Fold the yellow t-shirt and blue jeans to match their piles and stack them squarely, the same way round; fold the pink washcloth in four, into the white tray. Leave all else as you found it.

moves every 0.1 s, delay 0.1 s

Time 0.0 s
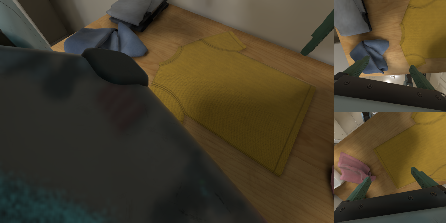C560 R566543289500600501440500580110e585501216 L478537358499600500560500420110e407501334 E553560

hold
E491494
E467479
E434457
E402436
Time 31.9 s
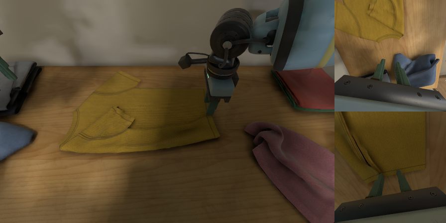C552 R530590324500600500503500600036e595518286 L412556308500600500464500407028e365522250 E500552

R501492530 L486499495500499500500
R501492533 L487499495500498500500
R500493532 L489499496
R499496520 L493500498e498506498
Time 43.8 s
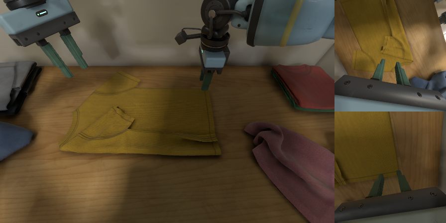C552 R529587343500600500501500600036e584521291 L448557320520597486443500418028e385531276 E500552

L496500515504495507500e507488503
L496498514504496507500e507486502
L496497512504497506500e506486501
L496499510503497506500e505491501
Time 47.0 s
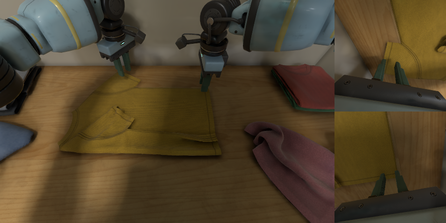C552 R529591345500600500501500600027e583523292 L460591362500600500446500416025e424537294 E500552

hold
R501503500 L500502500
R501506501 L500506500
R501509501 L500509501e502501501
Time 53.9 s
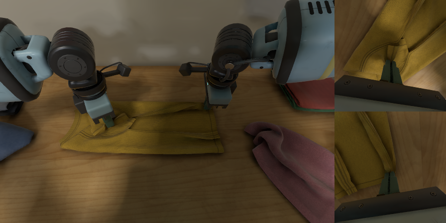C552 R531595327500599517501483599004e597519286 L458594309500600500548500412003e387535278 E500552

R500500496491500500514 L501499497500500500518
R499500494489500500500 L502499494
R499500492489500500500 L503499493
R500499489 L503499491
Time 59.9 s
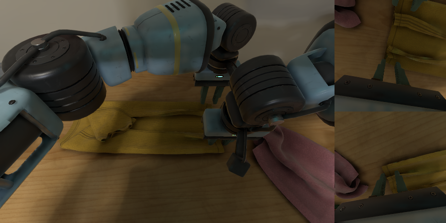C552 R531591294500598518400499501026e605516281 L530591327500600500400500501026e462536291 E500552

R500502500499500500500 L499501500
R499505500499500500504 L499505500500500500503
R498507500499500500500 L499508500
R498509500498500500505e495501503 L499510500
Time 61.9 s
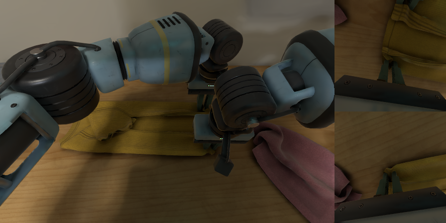C552 R527597294500599512400500501011e600520284 L527598327500600500400500501011e457540292 E500552

R499504500500500500496 L498502501500500500496
hold
hold
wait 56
R498497500499500501500 L498496500e499494501
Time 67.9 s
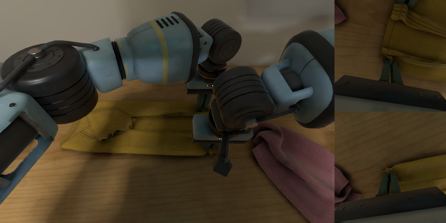C552 R527597294500599513400500501006e600520285 L526598327500600500400500501006e457540292 E500552

R496490500499500502500 L496489500500500501500
R495485501499500502500 L495483501
R493481500500499502500 L494481500
R491480500500499503500 L491480500500500501500
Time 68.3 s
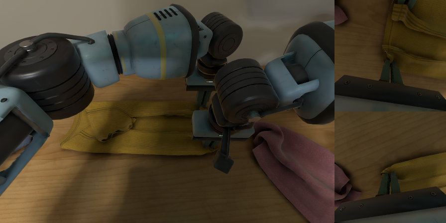C552 R525593294498599511400498501005e600518284 L525593327499600500400499501005e455537292 E500552

R489480500499500503500 L488479500
R486479500499500503500 L486479500499500501500
R483479500499500503500e489488501 L484479500499500501500
R481479500499500503500e489487501 L481479501500500501500
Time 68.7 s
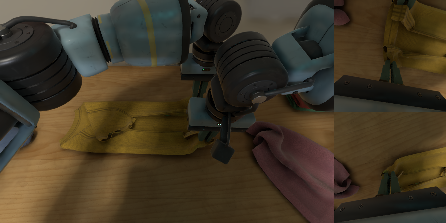C552 R520584294493599511400493501005e599515283 L520584327498600500400498501005e451533293 E500552

R478479500499500503500 L478479500500500501500
R475480500499500503500 L476480500500500501500e479486501
R473482501499500503500 L473481501500500502500e478487500
R471483501499500504500 L470483501e475490500
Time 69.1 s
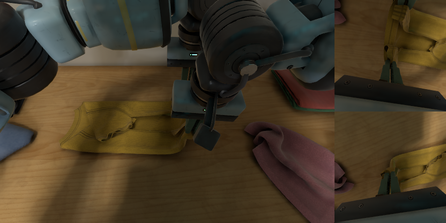C552 R511575294489599509401489501005e593510284 L511575327497600500400497501005e443527294 E500552

R468485501499499504500 L469485501500500501500e472491498
R466487500499499504500 L466487501
R465489500499500504500 L465489500499500502500
R464492501499500504500 L464491501
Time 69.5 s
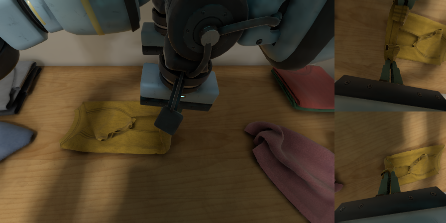C552 R497568294484598507401484500005e582507287 L497568327495600500400495501005e430523293 E500552

R463495501499500504500e470498505 L463494501500500501500
R463498501499500504500e470499504 L463498501500500501500
R463500500499500504500e470503504 L463500501500500502500
R464504500499500504500e470507504 L464504501
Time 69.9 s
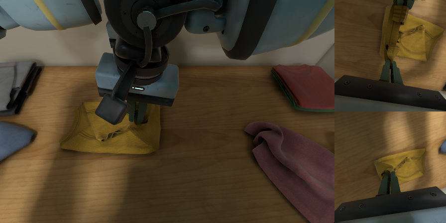C552 R481566295478597506402478500005e569507289 L481566327493600500400493501005e417523291 E500552

R464506501499500504500e471507503 L464505501500500501500
R465509501499499504500 L465509501500500501500
R468511501499499504500 L468511501500500502500
R471514501499500504500 L470514500e478505491
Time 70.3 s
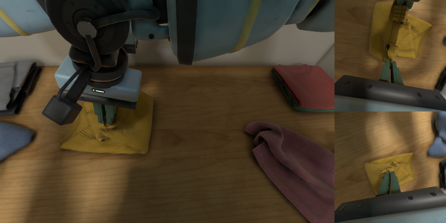C552 R465568295473596504404473500005e557510291 L465568328491600500400491501005e405525287 E500552

R472515501499500504500 L473515500500500501500
R475516500500500503500 L475516501500500501500
R477517500500500503500 L477518501500500502500
R480518500499500504500 L480519501
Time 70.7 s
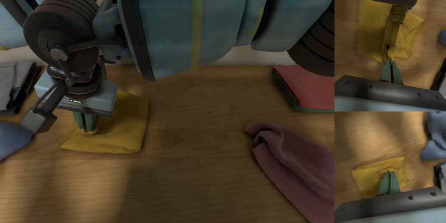C552 R453574295468595502405468500005e547516291 L453574328490599500401490501005e396528283 E500552

R483519500499500504500 L483520500500500501500
R486519501499500503500 L485519500500500501500
R488519501499500503500 L488519500500500501500
R490518500 L491518501
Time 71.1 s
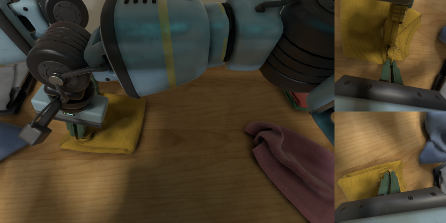C552 R445583295464593501407464501005e541523291 L445583328488599500401488501005e390532280 E500552

R493518500500500502500 L492518501500500501500e495506497
R494517500500500503500 L494517500e497503498
R496515500 L496514500500500501500
R498509500500500501500 L498509500
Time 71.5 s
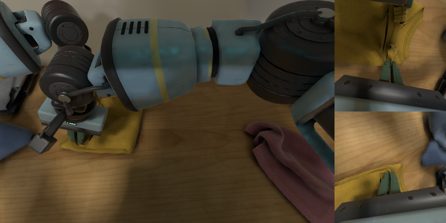C552 R442591295460592500408460501005e539529292 L441591328487599500401487501005e388535279 E500552

hold
R500500500
hold
hold
R498500500500500500511 L498500500500500500511
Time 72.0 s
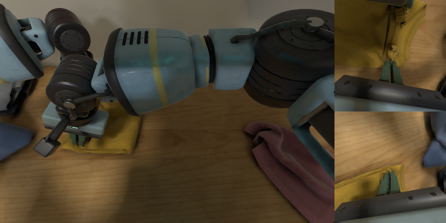C552 R441593296460591500409460501005e539530292 L441593328486599500401486501005e388536279 E500552

R496500500 L496500500
Re498506500
R499500500e502514502
R500500501499500500514e503517502 L500501501500500500514
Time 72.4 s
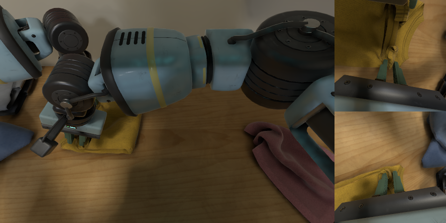C552 R440593295460591500409460501016e538531292 L440593328486599500401486501016e388536279 E500552

R497500500499500501500e501515501 L497500501
R493500500500500503500e498512500 L493500500
R489501500500500504500e496509499 L489501500
R488500501500500504500e494506498 L488501500
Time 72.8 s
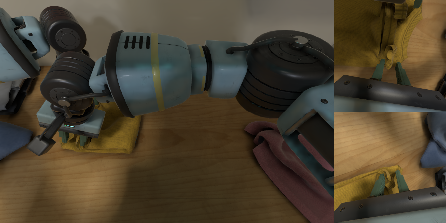C552 R438592295458591500409458501030e538537292 L438593328486599500401486501030e386536278 E500552

R488500500500500503500 L488501500
R488500500500500503500 L489500500
R488500500500500504500 L489500500
R488498500500500504500 L489498501
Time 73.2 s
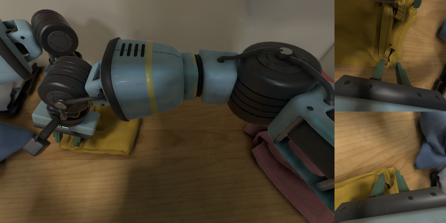C552 R433593296453589499411453501030e535540291 L433594328486599500401486501031e384537276 E500552

R492491501500500504500 L489491501
R497481500500500504500 L491481500
R500471500501500504500 L494471499
R501464500500500503503 L496464499500500500503
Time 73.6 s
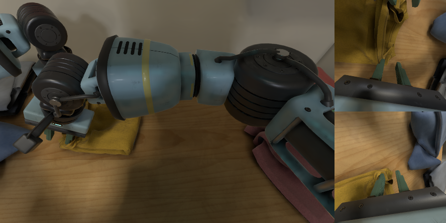C552 R430589296448586499414448501030e535539291 L429590328486599500401486501030e381535274 E500552

R504471500500500501500 L494470499500497499500
R508485501500500499500 L491484499500494499503
R511494502500500497500 L488492498501492498500
R514496502500500496504 L487493497501490498505
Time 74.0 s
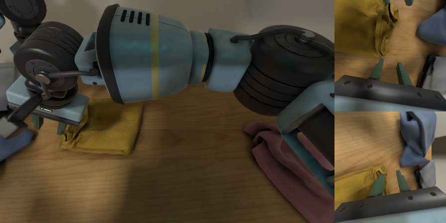C552 R432577296447585500415447501033e538534292 L426578328487599499401487497036e380531272 E500552

R516496502500500496500 L486492495501489498500
R517495502500500496504 L485491495501488498505
R519495503500500495500e506496502 L484490494500487497500e489495488
R519496503500500495503e511493502 L483490494500487497506
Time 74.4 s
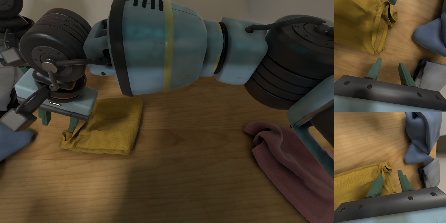C552 R439575297452588500413452501041e542531293 L420574326490600499402491480046e375531268 E500552

R520496504500500495500e512490502 L483490493501486497500e488497487
R522496503500500495504e512490502 L483490492501485497506
R522495504500500495500 L483488492501484496500e488497484
R523499504499500494503e511495501 L483491490500484496504e488498483
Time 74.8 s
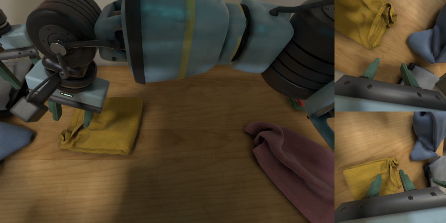C552 R447571298458591500409458501048e547526293 L412568323496600499409496460058e370528261 E500552

R522497504500500494500e511497501 L484489491501484497500e489496483
R524502504500500493500e511499501 L484492489500483499500
R524500505500500493500e512494500 L484489489500483500500e495498492
R524500505500499493503 L485489488500483500505e492499486
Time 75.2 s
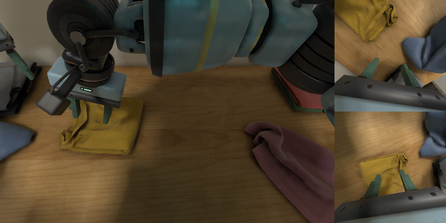C552 R458572300467594500406467501051e552525294 L405565318500600500422500438062e366528254 E500552

R524502505500500493500 L486491487500483500500
R523501505500500494500 L486490487500483500503
R524502505500500494500 L486490486500483500500
R523502506500500494500 L487490486500483500500
